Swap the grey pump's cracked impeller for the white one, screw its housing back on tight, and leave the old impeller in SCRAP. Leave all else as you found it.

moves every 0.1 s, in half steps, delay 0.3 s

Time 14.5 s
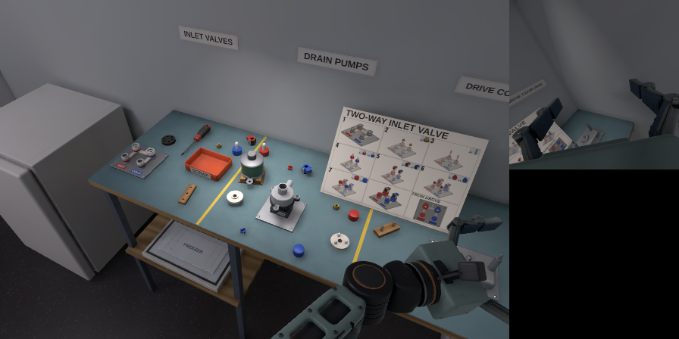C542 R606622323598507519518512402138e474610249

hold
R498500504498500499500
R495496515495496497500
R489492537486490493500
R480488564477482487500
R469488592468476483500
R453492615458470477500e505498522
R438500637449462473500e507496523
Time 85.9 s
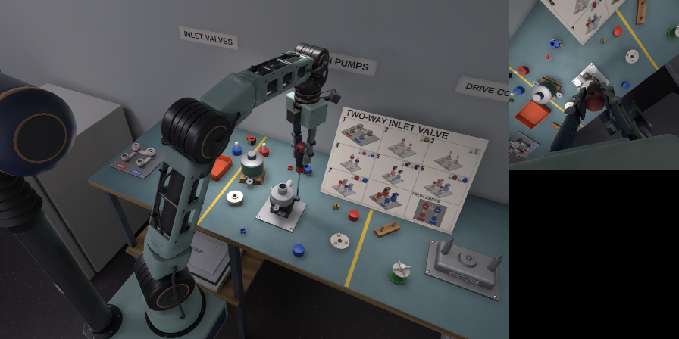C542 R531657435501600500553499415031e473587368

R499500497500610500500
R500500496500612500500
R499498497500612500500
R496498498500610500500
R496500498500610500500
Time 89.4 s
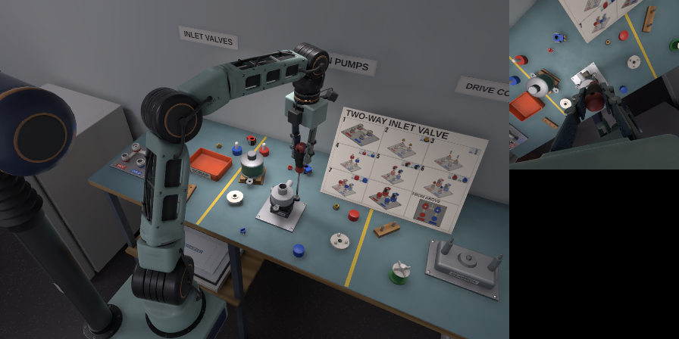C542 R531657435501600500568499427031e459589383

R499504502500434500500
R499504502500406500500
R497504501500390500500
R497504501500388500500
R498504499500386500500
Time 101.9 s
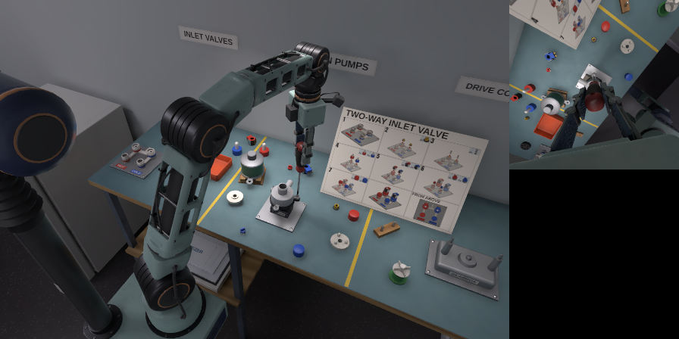C542 R531656434501600499524499403031e473587369

R499500497500610500500
R497498496500612500500
R497498496500610500500
R496500498500610500500
R497500501500610500500
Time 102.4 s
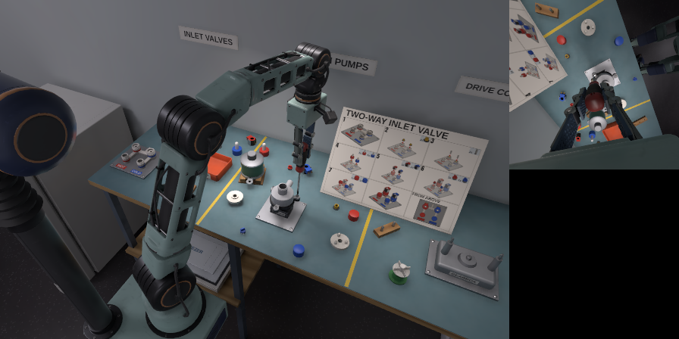C542 R531657434500600499429500430031e471587370

R497500501500610500500
R497500501500610500500
R497500501500610500500
R497500501500612500500
R496500503500612500500
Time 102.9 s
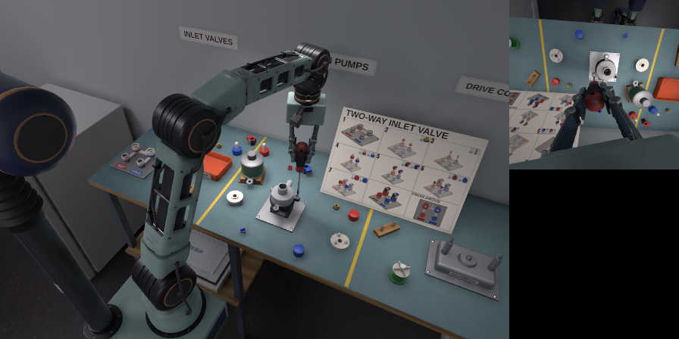C542 R530656433500600500403500524031e469586371

R498498504500610500500
R500498504500612500500
R501500503500610500500
R501500503500612500500
R501500503500610500500
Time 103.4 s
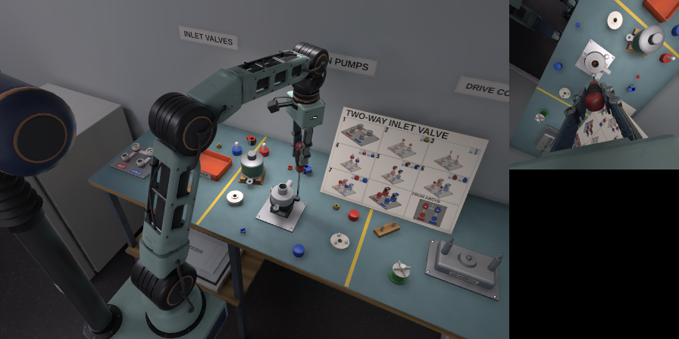C542 R530656434500600500471500596031e467586372

R501500503500610500500
R501500503500610500500
R502498501500612500500
R502498501501610498500
R503500499501612498500
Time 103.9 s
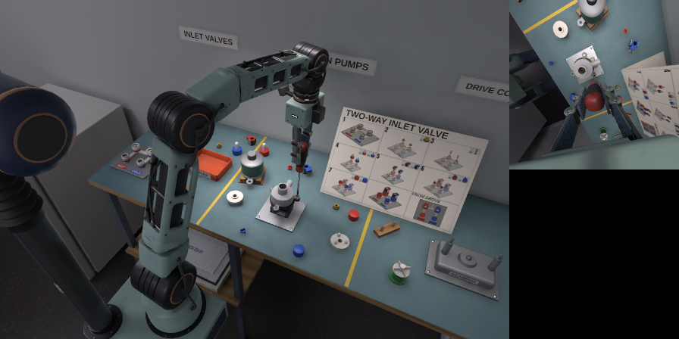C542 R530656435500600500568499573031e465587374

R503500499500610500500
R504500500500612500500
R504500500500606500500
R501500498500576500500
R501500498500544500500
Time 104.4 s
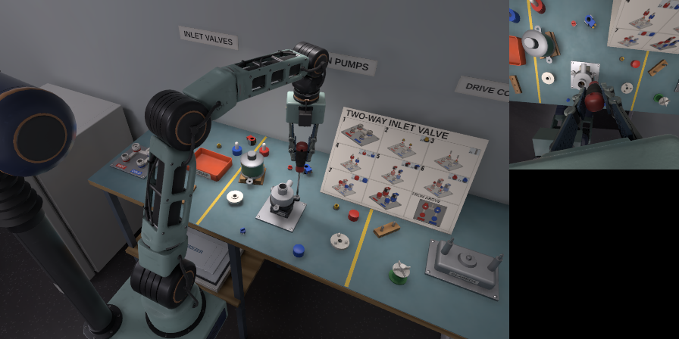C542 R531656435501600501598499479031e464587376

R500500500500528500500
R500502500499524502500e482506527
R500502500500518500500e473510538
hold
R501504498498502499500
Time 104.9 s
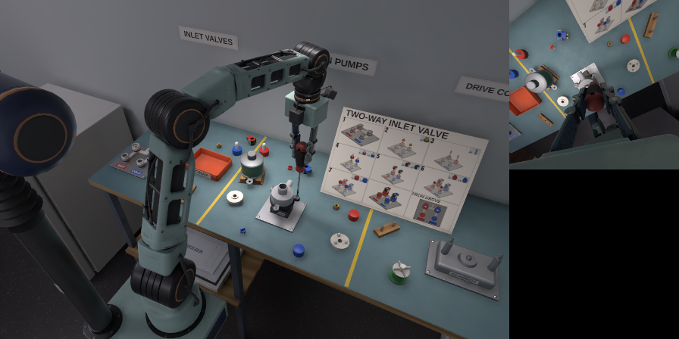C542 R531656435501600500573500431031e463587378

R504510497
R500512500500488500500
R497504501500466500500
R499504502500436500500
R499504502500410500500
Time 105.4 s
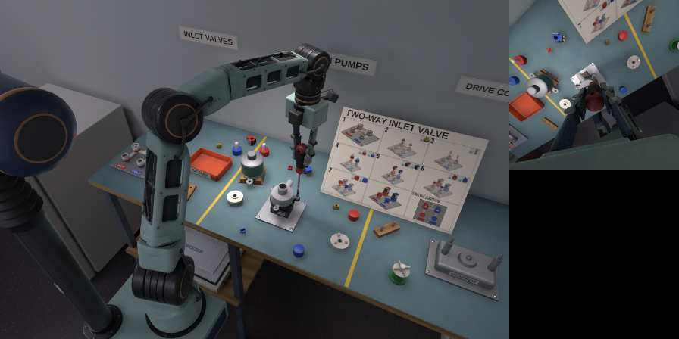C542 R531658435501600500569499428031e460589383

R497504501500392500500
R497504501500386500500
R497504501500384500500
R498504499500388500500
R498504499500388500500
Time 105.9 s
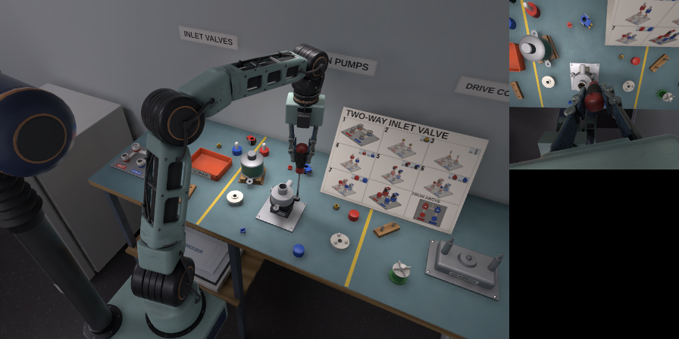C542 R530658435501600500600499493031e461588381

R499504497500386500500
R499504497500384500500
R499504497500384500500
R499504497500388500500
R501504498498384499500
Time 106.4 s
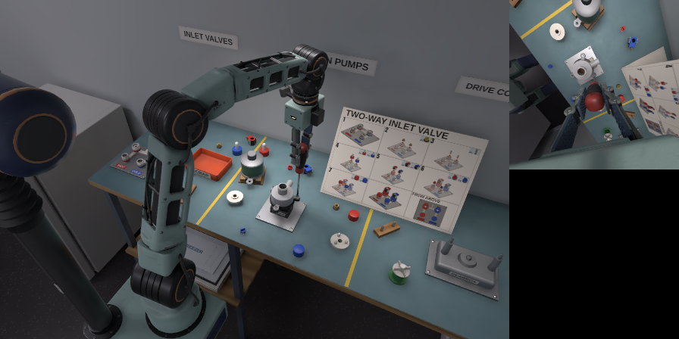C542 R530658435501600501556499583031e463587377

R501504498500386500500
R502504496500384500500
R502504496500384500500
R503504499500386500500
R504504500500386500500
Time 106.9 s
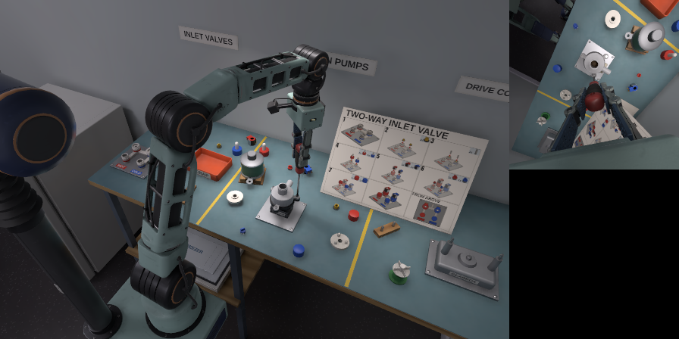C542 R530658434500600500456500590031e465587375

R504504500500386500500
R503504499501386498500
R502504501501386498500
R504504502500386500500
R505504503500386500500
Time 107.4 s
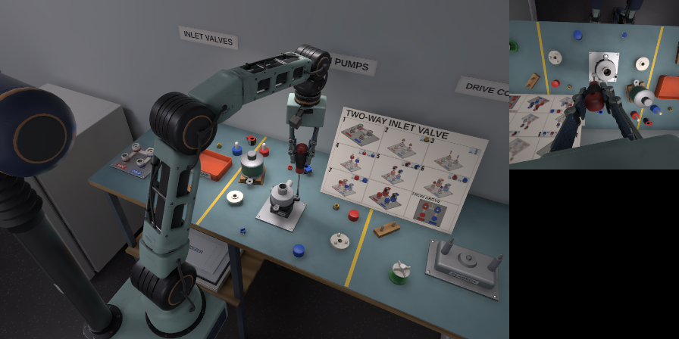C542 R530658433499600499400500508031e467587374

R504504502500384500500
R501504503500386500500
R501504503500384500500
R501504503500386500500
R501504503500384500500
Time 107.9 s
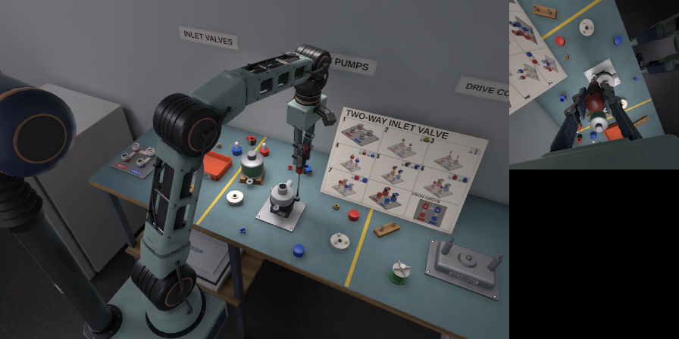C542 R531658434500600499444499417031e469587373

R500504504500386500500
R501504503500404500500
R501504503500438500500
R500504500500464500500
R500506500500472500500e511500492
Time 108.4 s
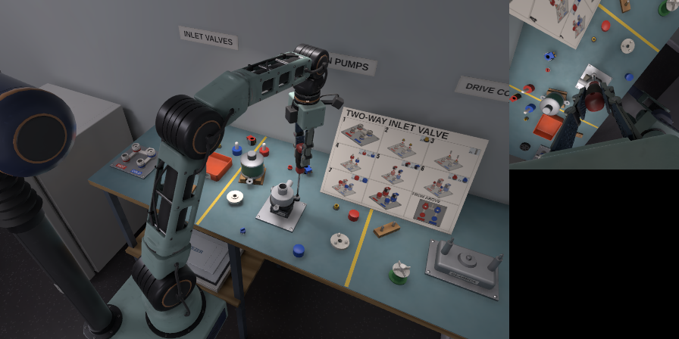C542 R531658434501600499542499409031e470587371

R500506500500476500500e522500482
R502504501
hold
R500504500500498500500
hold
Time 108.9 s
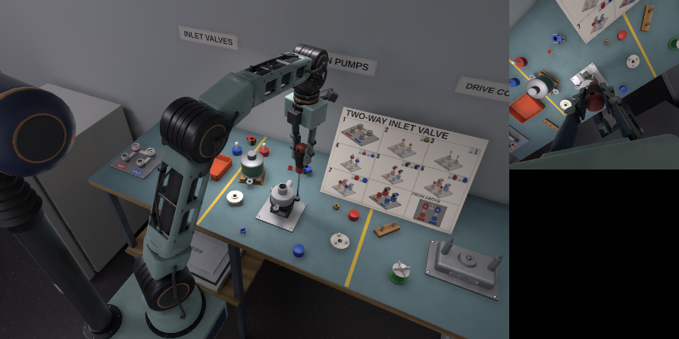C542 R531658435502600500568499426031e473587369

hold
R500496500500508500500
R500490500500518500500
R500488500500534500500
R501494498500550500500
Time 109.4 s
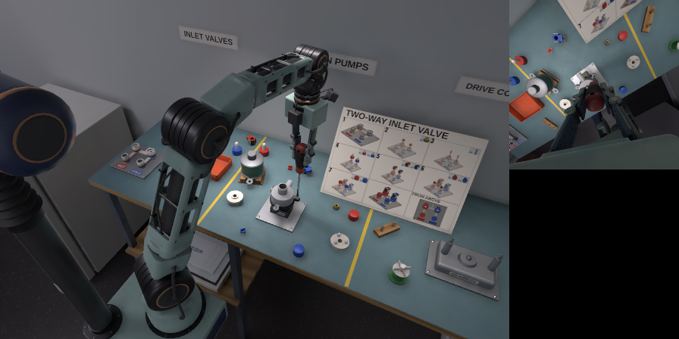C542 R531658435501600500568499427031e473587368

R501500498500576500500
R501500498500600500500
R499500497500608500500
R499500497500610500500
R499500497500610500500
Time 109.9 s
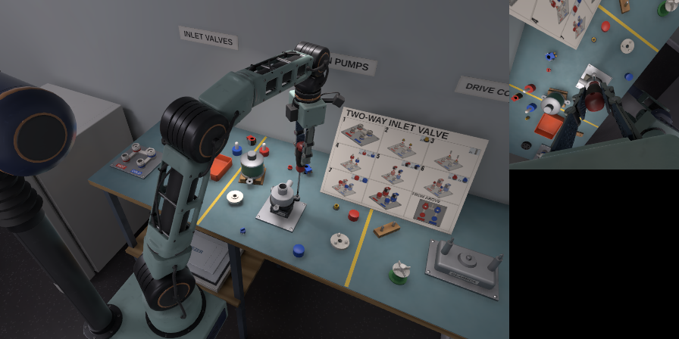C542 R531656434501600500525499403031e472587369

R499498497500610500500
R497498496500612500500
R496500498500610500500
R498500499500610500500
R497500501500612500500
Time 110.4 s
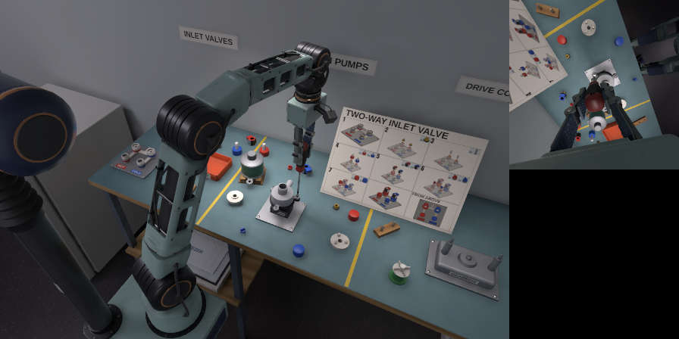C542 R531656434501600499429500430031e471587370

R496500500500610500500
R496500500500610500500
R497500501500610500500
R499500502500612500500
R499500502500612500500
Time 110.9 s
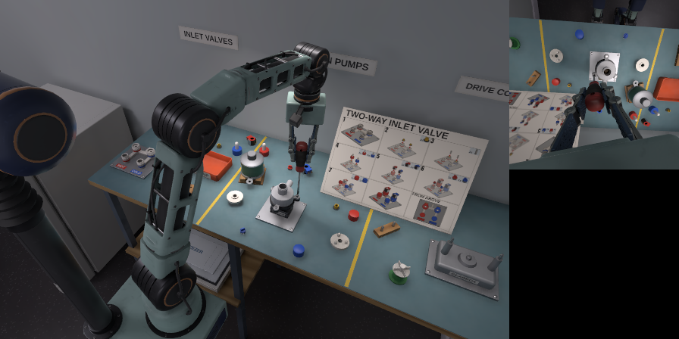C542 R530656433500600500403500524031e468586371

R498498504500612500500
R498498504502610501500
R498500504500612500500
R501500503500612500500
R501500503500610500500
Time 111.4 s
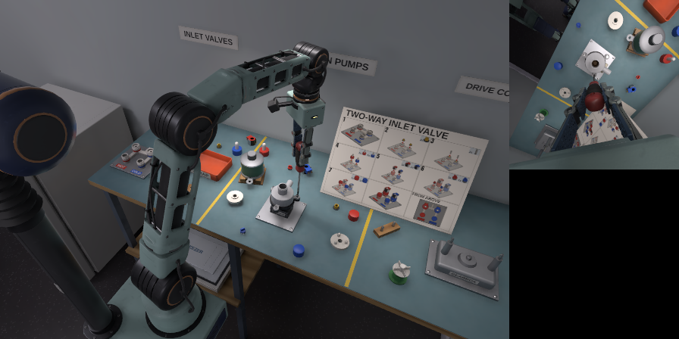C542 R530656434500600500472500596031e467586373

R502500501500612500500
R502500501500610500500
R504500502500612500500
R504498502500610500500
R502498501500612500500
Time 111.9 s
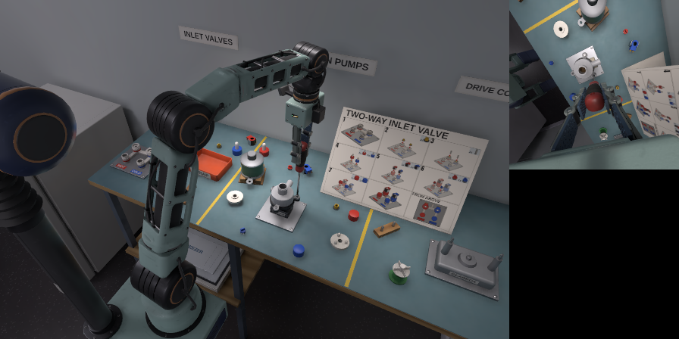C542 R530656435500600501568499573031e465586374

R503500499500612500500
R503500499498612499500
R503500499498604499500e498502504
R502500501500574500500
R501500498500544500500
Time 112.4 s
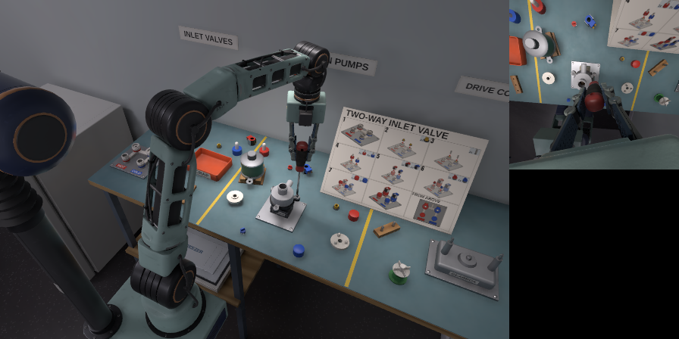C542 R531656435501600501598499478031e464587377

R501500498500528500500e490502511
R500502500500524500500e476506531
R500502500500518500500e472508535
R499502502
R500504500498502499500
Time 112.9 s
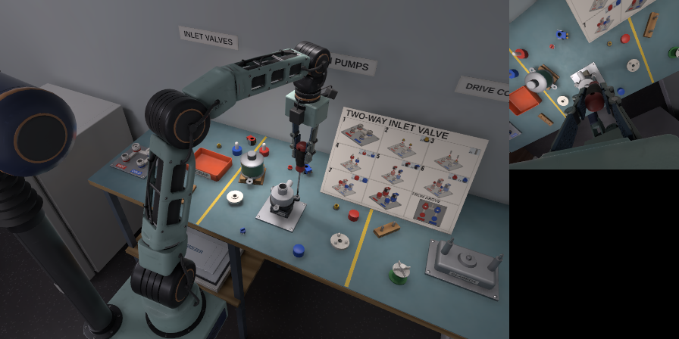C542 R531656435501600500573500431031e463587378

R501510498e495502506
R500510500500488500500
R500504500500466500500
R499504502500438500500
R499504502500410500500
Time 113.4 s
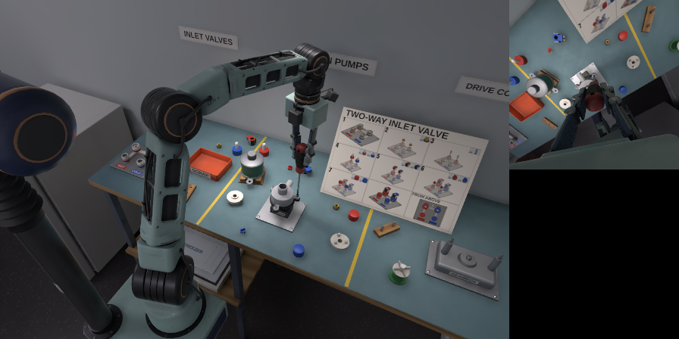C542 R531658435501600500569499428031e459589383

R497506501500394500500
R497506501500390500500
R497506501500388500500
R498506499499386502500
R498506499500388500500
